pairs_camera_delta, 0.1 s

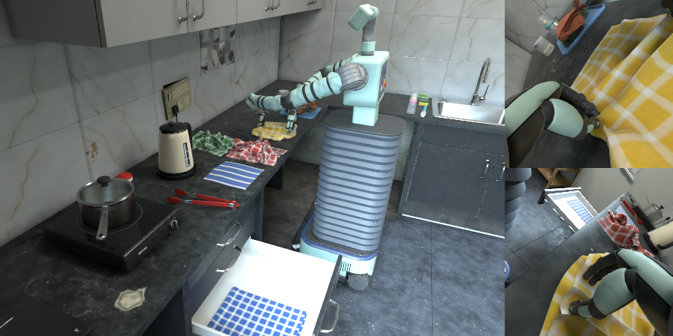R 225 -219 2126, -2 89 45, -39 41 -83, 36, tips 12 15 105, 17 63 106, 3 63 106. L 52 -248 2183, -2 89 45, -39 40 -83, 0, tips 13 -37 102, 20 -46 105, 4 -46 104. Base. Camera 1597, 2 -89 -45

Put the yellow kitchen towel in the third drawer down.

R: position x=+0 y=+0 z=+0 grip=+6 thumb thumb_x=+1 thumb_y=-3 thumb_z=+0 index index_x=+0 index_y=+3 index_z=+0 middle middle_x=+0 middle_y=+4 middle_z=+0 | L: position x=+0 y=+0 z=+0 thumb thumb_x=+3 thumb_y=-24 thumb_z=-13 index index_x=-4 index_y=+18 index_z=-9 middle middle_x=+0 middle_y=+8 middle_z=-4 | base forward=+0 left=+0 turn_left=+0.0
